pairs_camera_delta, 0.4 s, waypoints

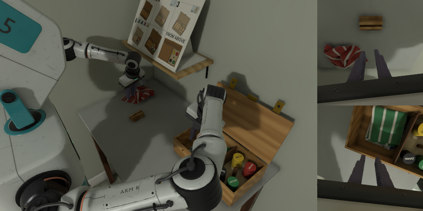R 148 135 829, -6 63 77, 71 57 -41, 27. L -153 -56 1144, -16 56 81, -69 53 -50, 25. Base. Camera 818, -5 -76 -64

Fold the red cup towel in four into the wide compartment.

R: position x=-36 y=+0 z=-15 rotation rx=+9.7 ry=-15.8 rz=-11.7 | L: position x=-74 y=-14 z=+146 rotation rx=+2.1 ry=-7.8 rz=+0.3
